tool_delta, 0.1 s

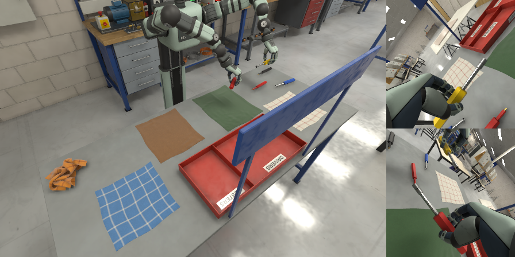R 225 623 969, 0 100 0, 96 0 -29, 16, tips 12 24 104, 17 52 105, 3 53 105, -11 54 102. L 434 563 1087, 0 100 0, -58 0 82, 18, tips 13 -22 105, 18 -52 106, 4 -53 105, -10 -52 102. Base. Camera 770, -1 72 69, 100 1 0

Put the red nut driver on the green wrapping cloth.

R493485511500500514485t500519493i500489496m500495498r501496499 L506504510500500500485t500479493i499513495m500505498r500504498 B500500500
